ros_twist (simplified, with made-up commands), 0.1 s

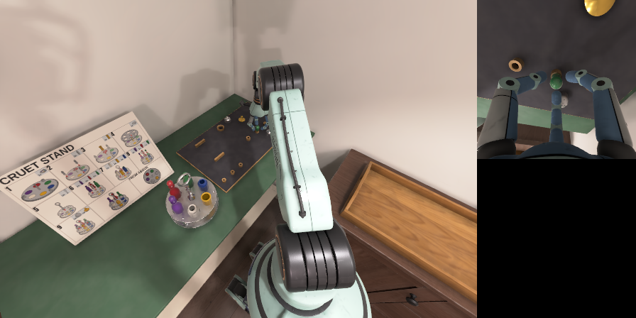R 429 -472 851, 0 0 -100, -22 -98 0, 36, tips 0 -26 147, 22 13 147, -22 13 147. Base. Camera 23 153 1503, 41 -47 -78, -76 -65 0

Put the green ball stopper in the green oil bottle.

twist: {linear: {x: 0.000, y: 0.000, z: 0.000}, angular: {x: 0.00, y: 0.00, z: 0.00}}
gripper: {position: 0.026}
thumb: {thumb_x: 0.000, thumb_y: 0.030, thumb_z: 0.005}
index: {index_x: -0.018, index_y: -0.014, index_z: 0.001}
middle: {middle_x: 0.031, middle_y: -0.018, middle_z: 0.001}
cmd_vel: {linear: {x: 0.000, y: 0.000}, angular: {z: 0.00}}
